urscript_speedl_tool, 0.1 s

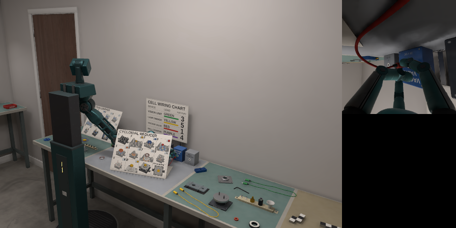R 48 899 1926, 82 56 10, 19 -45 88, 17, tips 0 22 125, 9 5 152, -15 8 157. Base. Camera 1805, 1 28 96, 100 -3 0

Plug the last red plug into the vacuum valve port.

speedl(in_tool([0.003, 0.012, 0.008, -0.05, -0.06, 0.02]), a=5)
rq_move(252)
set_thumb([0.000, 0.000, 0.000])
set_index([0.000, 0.000, 0.000])
set_middle([0.000, 0.000, 0.000])
set_base([0.000, 0.000, 0.00])
